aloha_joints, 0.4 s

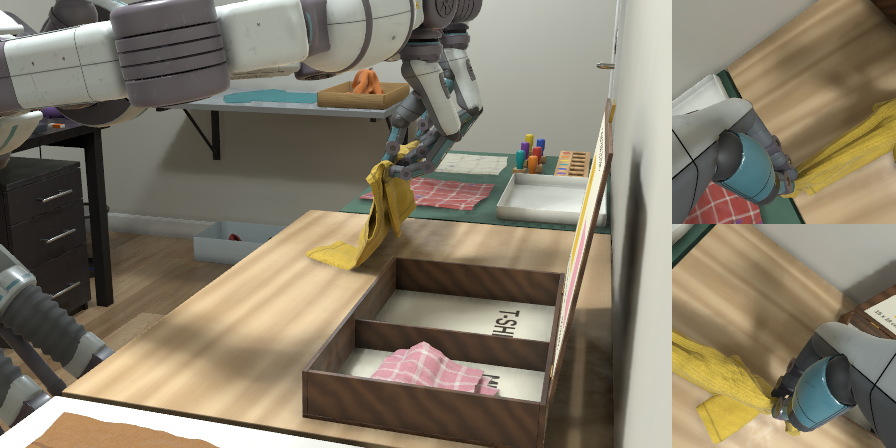R joints 134 23 -87 91 96 -95 68, 710 48 179, -58 0 -81, 81 0 -58, 0, tips 21 46 154, 30 64 155, 6 64 154. L joints 124 56 -73 97 90 -104 41, 707 313 178, -57 0 -82, -82 -1 57, 0, tips 20 -48 154, 30 -58 153, 6 -62 154. Torso joints 281. Base. Camera 998 -1203 438, -29 92 -27, 95 30 0
[2.167, 0.975, -1.276, 1.697, 1.562, -1.814, 0.723, 0.00, 0.020, -0.048, 0.154, 0.030, -0.058, 0.153, 0.006, -0.062, 0.154, 2.346, 0.405, -1.521, 1.582, 1.683, -1.665, 1.181, 0.00, 0.021, 0.046, 0.154, 0.030, 0.064, 0.155, 0.006, 0.064, 0.154, 0.281, 0.000, 0.000, 0.000]

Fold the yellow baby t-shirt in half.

[2.164, 0.961, -1.305, 1.668, 1.567, -1.804, 0.711, 0.00, 0.027, -0.088, 0.135, 0.028, -0.035, 0.142, 0.007, -0.050, 0.148, 2.323, 0.397, -1.526, 1.552, 1.686, -1.664, 1.161, 0.00, 0.026, 0.087, 0.134, 0.028, 0.035, 0.141, 0.007, 0.053, 0.148, 0.280, 0.000, 0.000, 0.000]
